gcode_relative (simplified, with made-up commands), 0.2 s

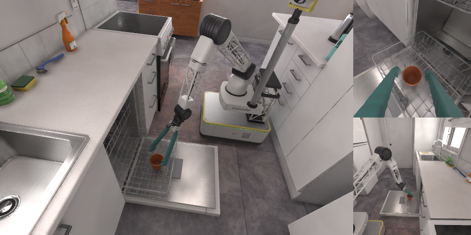R 663 732 325, 35 36 -87, 71 -71 -1, 132. Camera 501 1443 1472, 5 -71 -71, -99 -13 7

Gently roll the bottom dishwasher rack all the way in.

G91 G1 X-13.9 Y-1.2 Z16.0 A-0.4 B0.1 C-4.5 S132.1
